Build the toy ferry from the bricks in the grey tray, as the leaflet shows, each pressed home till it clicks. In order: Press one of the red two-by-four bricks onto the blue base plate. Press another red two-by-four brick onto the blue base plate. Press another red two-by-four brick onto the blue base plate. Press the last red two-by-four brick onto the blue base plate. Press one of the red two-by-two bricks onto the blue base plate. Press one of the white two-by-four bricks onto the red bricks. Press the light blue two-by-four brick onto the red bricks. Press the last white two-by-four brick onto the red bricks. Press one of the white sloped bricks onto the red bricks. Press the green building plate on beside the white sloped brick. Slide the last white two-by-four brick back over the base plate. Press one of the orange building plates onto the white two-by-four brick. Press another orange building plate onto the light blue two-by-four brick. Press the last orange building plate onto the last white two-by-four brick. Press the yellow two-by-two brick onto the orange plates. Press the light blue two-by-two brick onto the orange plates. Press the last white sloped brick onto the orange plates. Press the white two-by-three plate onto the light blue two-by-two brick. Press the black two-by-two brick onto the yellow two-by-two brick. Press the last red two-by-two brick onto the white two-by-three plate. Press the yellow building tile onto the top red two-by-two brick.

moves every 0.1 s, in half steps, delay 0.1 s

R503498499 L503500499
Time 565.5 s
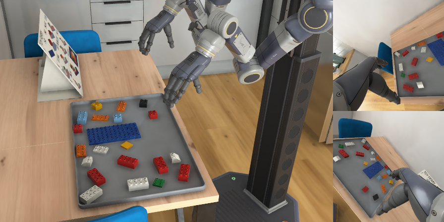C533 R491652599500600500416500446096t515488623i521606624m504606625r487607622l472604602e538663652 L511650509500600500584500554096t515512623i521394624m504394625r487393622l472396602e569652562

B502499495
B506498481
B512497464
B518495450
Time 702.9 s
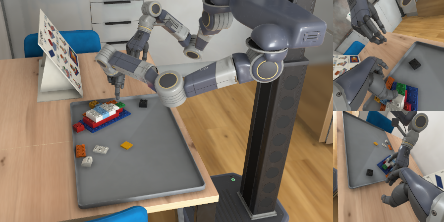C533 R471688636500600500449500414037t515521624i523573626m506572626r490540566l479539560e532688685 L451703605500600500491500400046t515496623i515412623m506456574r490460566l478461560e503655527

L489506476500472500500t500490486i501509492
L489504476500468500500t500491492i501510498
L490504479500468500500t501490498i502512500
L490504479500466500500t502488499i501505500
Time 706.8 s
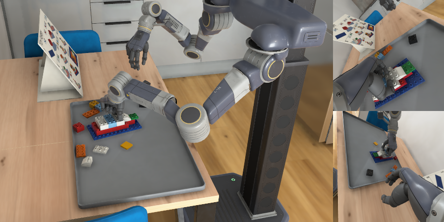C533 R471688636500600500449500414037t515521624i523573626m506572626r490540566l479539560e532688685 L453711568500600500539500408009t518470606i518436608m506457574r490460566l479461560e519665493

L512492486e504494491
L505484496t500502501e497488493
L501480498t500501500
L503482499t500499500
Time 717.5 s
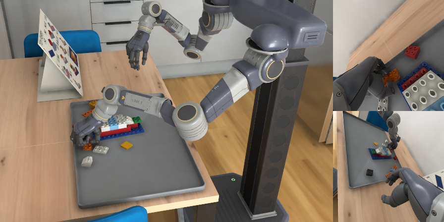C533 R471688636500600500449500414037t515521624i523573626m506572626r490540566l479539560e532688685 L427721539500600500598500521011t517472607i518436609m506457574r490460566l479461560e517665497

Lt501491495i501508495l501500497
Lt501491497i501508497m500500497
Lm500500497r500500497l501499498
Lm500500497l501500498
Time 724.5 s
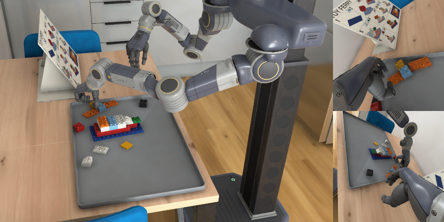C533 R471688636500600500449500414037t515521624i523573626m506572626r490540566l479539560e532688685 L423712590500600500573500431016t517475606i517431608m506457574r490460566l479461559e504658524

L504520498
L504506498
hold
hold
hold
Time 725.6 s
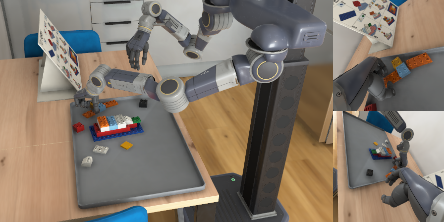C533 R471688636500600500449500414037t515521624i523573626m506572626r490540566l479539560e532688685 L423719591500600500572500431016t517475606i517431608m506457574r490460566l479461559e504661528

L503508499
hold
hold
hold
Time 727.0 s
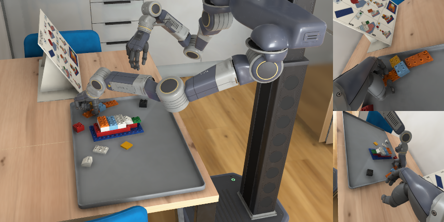C533 R471688636500600500449500414037t515521624i523573626m506572626r490540566l479539560e532688685 L422721591500600500572500431008t518470606i519438607m506457571r490460563l479461557e504661529

Li501508497m500500497l500500498
Lt501492496i501509496m500500497r500500497l500500498
Lm500500497l500500498
Lm500500497r500499497l500499498
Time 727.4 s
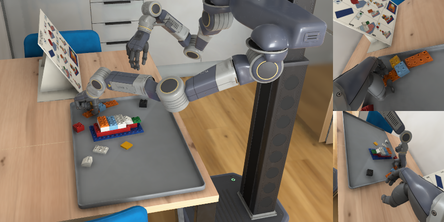C533 R471688636500600500449500414037t515521624i523573626m506572626r490540566l479539560e532688685 L423721591500600500572500431007t517470606i518438607m506457568r491460560l479461554e504661529

Lt501491496i502510496m500500497
hold
Lm500499498r499499498l500499499
hold
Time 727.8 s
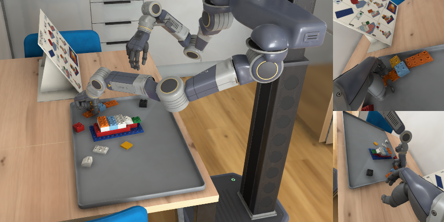C533 R471688636500600500449500414037t515521624i523573626m506572626r490540566l479539560e532688685 L422721591500600500572500431007t518470607i518438608m506457564r491459558l479460552e504661529

hold
L504482498
L504462498m500499499r500499499l500499499
L503438495499498502500
L508428491500494500500
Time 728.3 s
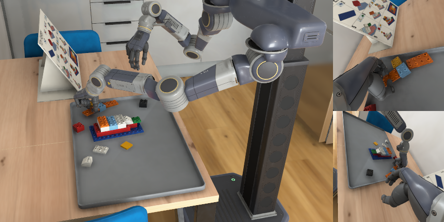C533 R470688636500600500449500414037t515521624i523573626m506572626r490540566l479539560e532688685 L423717591500600500572500431008t518470607i518438608m506456563r490458556l478459551e504659527

L517438485500484500500
L522458478500472500500
L525474473500466500500e504486457
L529486471500466500500
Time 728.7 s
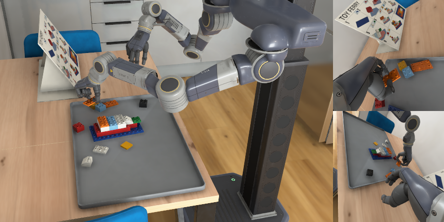C533 R471688636500600500449500414037t515521624i523573626m506572626r490540566l479539560e532688685 L425705588500600500580500440008t518470607i518438608m506455562r490457556l478458550e504655519

L529494471501466498500
L530498469501466498500
L530500469500466500500
L530502469500466500500
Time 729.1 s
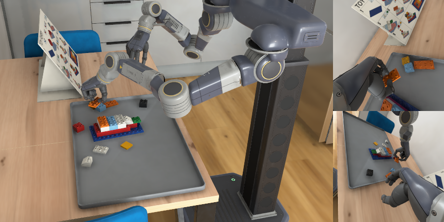C533 R471688636500600500449500414037t515521624i523573626m506572626r490540566l479539560e532688685 L431703581500600500593500463008t518470607i518438608m506455562r490457556l478458550e506654510

L530502469500466500500e508500481
L530502469500466500500
L527500470500466500500
L530502469501466498500
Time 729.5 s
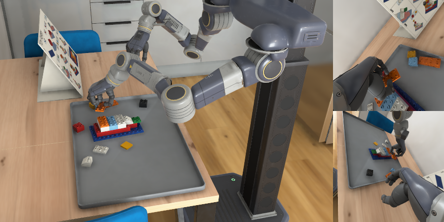C533 R471688636500600500449500414037t515521624i523573626m506572626r490540566l479539560e532688685 L438703575499600500599501489008t518470607i518438608m506455562r490457556l478458550e508655505

L530502469501466498500
L530502469498466499500
L531502468498466499500e503504495
L531504468500470500500e505502489
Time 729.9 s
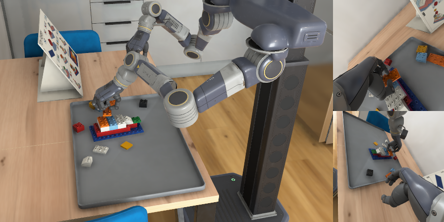C533 R471688636500600500449500414037t515521624i523573626m506572626r490540566l479539560e532688685 L444704568500600500599500515008t518470607i518438608m506455562r490457556l478458550e510658503

L525514473500480500500
L517524482500490500500
L508522491
L504514498
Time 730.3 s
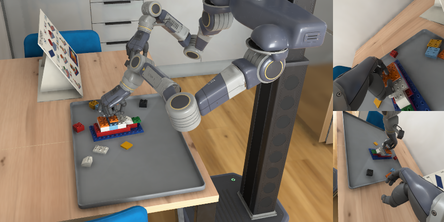C533 R471688636500600500449500414037t515521624i523573626m506572626r490540566l479539560e532688685 L449707562499600500595501531008t518470607i518438608m506455562r490457556l478458550e512660501

hold
hold
L503502499499500497500
hold
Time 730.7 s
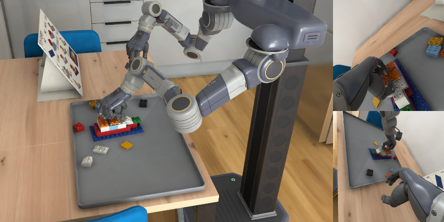C533 R471688636500600500449500414037t515521624i523573626m506572626r490540566l479539560e532688685 L449709562499600500595501532008t518470607i518438608m506455562r490457556l478458550e513661501

hold
L497500498
L493498496500500500500
L495498497
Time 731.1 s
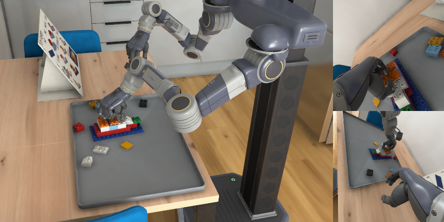C533 R471688636500600500449500414037t515521624i523573626m506572626r490540566l479539560e532688685 L449709562500600500595500532008t518470607i518438608m506455562r490457556l478458550e512661501

L498500499
hold
L503502499
L503504499i502510494
L503506499
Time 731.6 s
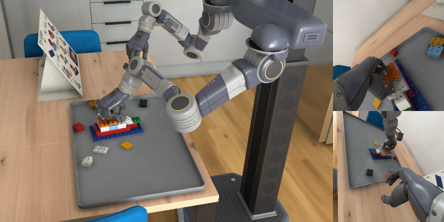C533 R471688636500600500449500414037t515521624i523573626m506572626r490540566l479539560e532688685 L448709562500600500595500532008t518470607i518438608m506455562r490457556l478458550e512661501

hold
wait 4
L503502499t500496498i501506498
L503498499t500500501i500501500
Lt500502500i500499500
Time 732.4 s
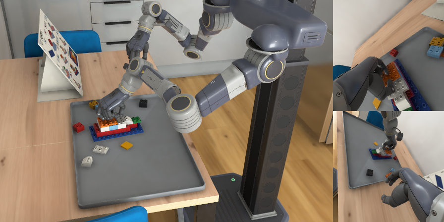C533 R471688636500600500449500414037t515521624i523573626m506572626r490540566l479539560e532688685 L448709562500600500595500532008t518470607i518438608m506455562r490457556l478458550e512661501

Lt500503501i500497500
Lt500503500
L503496499t500501500m500501502r500501502l500501501
L503490499i499499500m500501507r500501504l500501503
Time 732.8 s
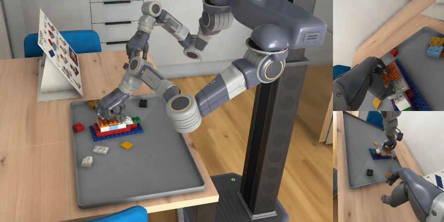C533 R471688636500600500449500414037t515521624i523573626m506572626r490540566l479539560e532688685 L448709562500600500595500532012t518472607i518435608m506455562r490457556l478458550e512661501

L501484498m500502508r500502508l501502506
Lm500501507l501501504
Lm500500505r500500504
Lt499500499m500500504r500500502l500500502
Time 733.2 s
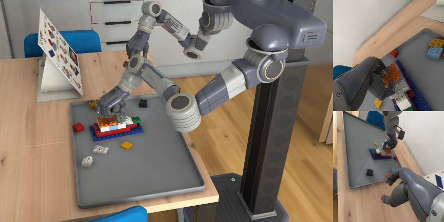C533 R471688636500600500449500414037t515521624i523573626m506572626r490540566l479539560e532688685 L448707562500600500595500532011t518472607i517435608m506457571r490460563l479460556e512660501

Lr500500502
L503498499500502500500t499503500i499496500r500500502
L503498499500516500500t499507500i499493499r500500502l500500502
L501498498502530501500i499493500e512494474
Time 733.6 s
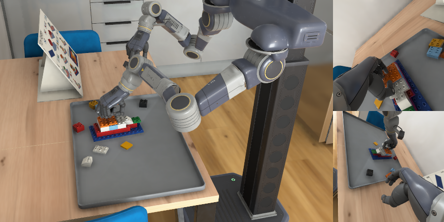C533 R471688636500600500449500414037t515521624i523573626m506572626r490540566l479539560e532688685 L448707562500600500596500529014t517473606i517433608m506457574r490460565l478460557e512660501

L501498498502534501500
L501498498500536500500l501501501
L503500499500536500500
L503500499500536500500e514494476
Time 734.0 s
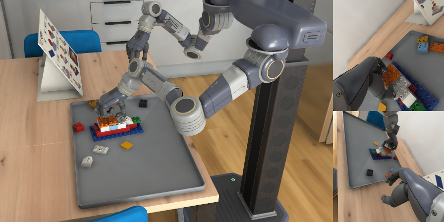C533 R471688636500600500449500414037t515521624i523573626m506572626r490540566l479539560e532688685 L448707562500600500600500503022t516479606i516427608m506457574r490460566l479461559e515659495

L503500499500536500500
L501498498502536501500
L501498498502536501500
L500498500500536500500
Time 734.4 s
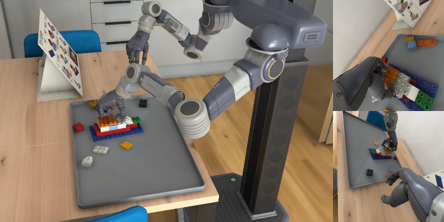C533 R471688636500600500449500414037t515521624i523573626m506572626r490540566l479539560e532688685 L448707562500600500597500475022t516479606i516427608m506457574r490460566l479461559e518658491

L500498500500536500500e503486488
L500498500502536501500
L501498498502536501500
L503500499500536500500
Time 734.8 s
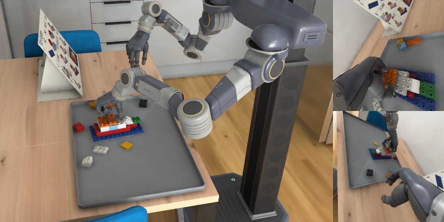C533 R471688636500600500449500414037t515521624i523573626m506572626r490540566l479539560e532688685 L447707562500600500586500449022t516479606i516427608m506457574r490460566l479461559e519656488

L503498499500536500500
L502498501500536500500
L502500501500536500500
L503500499500536500500
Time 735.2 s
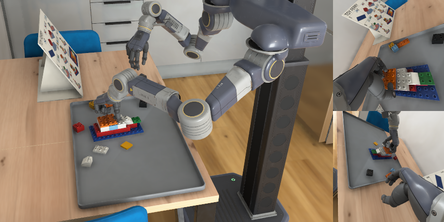C533 R471688636500600500449500414037t515521624i523573626m506572626r490540566l479539560e532688685 L447707562500600500569500428022t516479606i516427608m506457574r490460566l479461559e520657488

L501500498499536502500
L501498498499536502500
L503498499500538500500e486498517
L502500501500534500500
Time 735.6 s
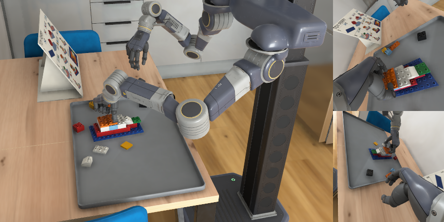C533 R471688636500600500449500414037t515521624i523573626m506572626r490540566l479539560e532688685 L447707562500600500546500411022t516479606i516427608m506457574r490460566l479461559e518658490

L500508500500520500500
L501518498
L502532497
L504542498
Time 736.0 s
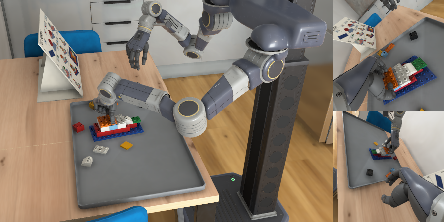C533 R471688636500600500449500414037t515521624i523573626m506572626r490540566l479539560e532688685 L447709563500600501535501406022t516479606i517428607m506457574r490460566l479461559e517659493

L504540498
Lt501501502
L501538498
hold
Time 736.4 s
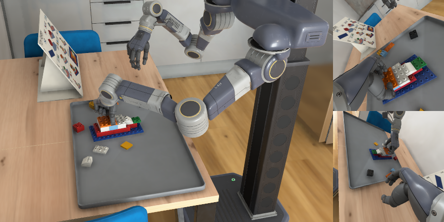C533 R471688636500600500449500414037t515521624i523573626m506572626r490540566l479539560e532688685 L447710562499600500535500406021t516478605i517428606m506457574r490460566l479461559e517660494

Lt501502503
Li499499502
Lt502502504
Lt502503504i500499503
L504534498t502506504i499496503
L504510498i499495503
L502484497t502507504i499494503e500488493
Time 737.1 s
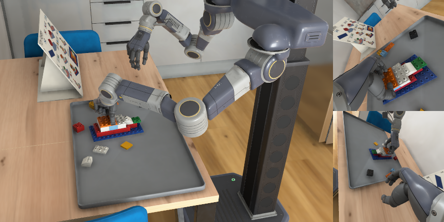C533 R471688636500600500449500414037t515521624i523573626m506572626r490540566l479539560e532688685 L447710563499600499535500406021t516479605i517428607m506457574r490460566l479461559e516660494

L502468497i499493502e498480492
L506462499502500501500t500501500i500498500
L507468500t498498498i500501498
L503478499t498497498i500503499
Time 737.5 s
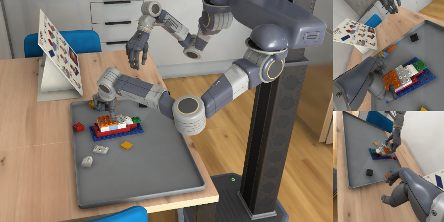C533 R470688636500600500449500414037t515521624i523573626m506572626r490540566l479539560e532688685 L447704562500600500534500406030t518484609i516422609m506457574r490460566l479461559e516656492

Li500502499
L500496500
L503498499
hold
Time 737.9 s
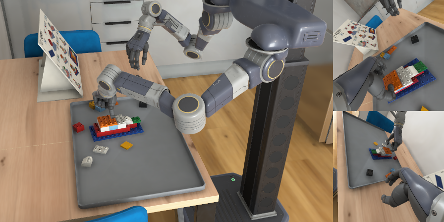C533 R470688636500600500449500414037t515521624i523573626m506572626r490540566l479539560e532688685 L447702562500600500534500406026t516482607i516424608m506457574r490460566l479461559e516655492

hold
hold
L499506512t501495500i501505500
L497510529500498500500
L497516551500494500500i501505500
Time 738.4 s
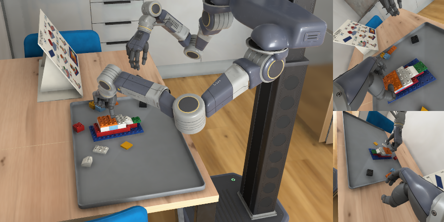C533 R471688636500600500449500414037t515521624i523573626m506572626r490540566l479539560e532688685 L447702563500600500535500406025t516481607i516425608m506457574r490460566l479461559e515656493

L495522569500490500500i500505500e477500538
L493526579502486501500i500504500e475500546
L492526584502484501500t500502500i500501500
L493528587499484502500t500497498i501505498m500500499r500500499l500500499
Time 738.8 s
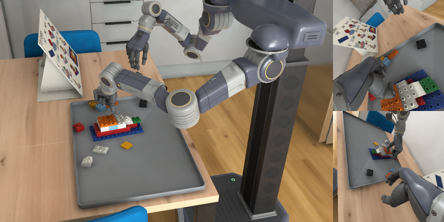C533 R471688636500600500449500414037t515521624i523573626m506572626r490540566l479539560e532688685 L445707578500600500541500409017t517477607i517432608m506457574r490460566l479461559e511656501

L491528585499484502500t500497500i500501500m500499500r500501500l500500501
L493526579502486501500t500496499i501504499r500500499l500500499e480500563
L495524569502490501500t501492498i501507498m500500498r500500497l500499498
L496516550501494503500t500499500i500501500m500500501r500499500l501500500
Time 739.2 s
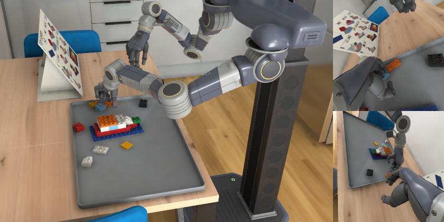C533 R471688636500600500449500414037t515521624i523573626m506572626r490540566l479539560e532688685 L443714597501600500552500414014t517475606i518435607m506456574r490460566l479461559e505657515

L498508532t500500501i499497501r500500501l500500501
L500504514500498500500
hold
hold
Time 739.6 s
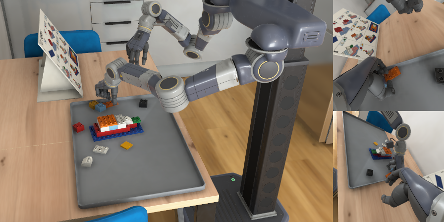C533 R471688636500600500449500414037t515521624i523573626m506572626r490540566l479539560e532688685 L442716605500600500554500416012t517473607i517435607m506456574r490460566l479461559e504657523

hold
hold
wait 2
L504506498502502501500
L504514498502504501500
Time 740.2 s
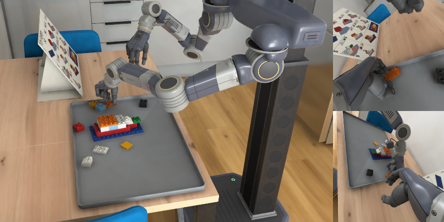C533 R471688636500600500449500414037t515521624i523573626m506572626r490540566l479539560e532688685 L442717605500600500554500416013t517473607i517434608m506456575r490460566l479461559e504657523

L503518499500502500500
L503518499
L503514499
L503508499
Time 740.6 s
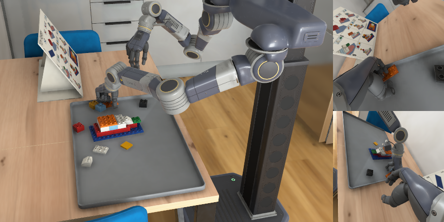C533 R471688636500600500449500414037t515521624i523573626m506572626r490540566l479539560e532688685 L442721605500600500553500415013t517473607i517434608m506456575r490460566l479461559e505659523

hold
L504502498i500499501
L513502492
L523502487
L528498483
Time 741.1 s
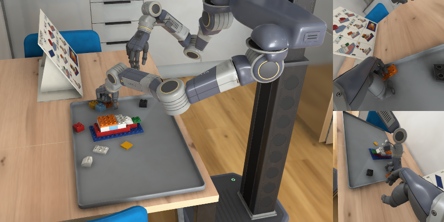C533 R471688636500600500449500414037t515521624i523573626m506572626r490540566l479539560e532688685 L443721605500600500553500415013t517473607i517434608m506456575r490460566l479461559e505660523

L530498479e505496467
L528500483
L523500487
L516500491
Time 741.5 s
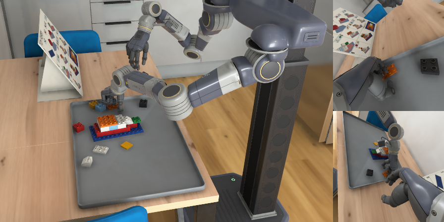C533 R471688636500600500449500414037t515521624i523573626m506572626r490540566l479539560e532688685 L448721601500600500553500415013t517473607i517433608m506456575r490460566l479461559e506660515

L508498496
L503492499
L501486498
L501482498
